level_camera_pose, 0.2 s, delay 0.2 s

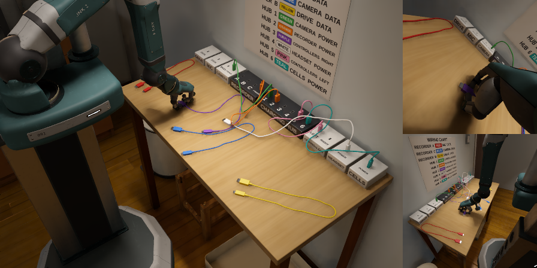R -108 901 1113, -2 100 3, 76 0 65, 5, tips 17 32 106, 18 61 107, 6 45 63. Base. Camera 897, -3 68 73, 100 5 0
R473725528498600503576500565005t500500500i500500500m500500500 B500500500

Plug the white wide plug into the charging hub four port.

R473725528498600502576500565009t499496501i499503500m500499500
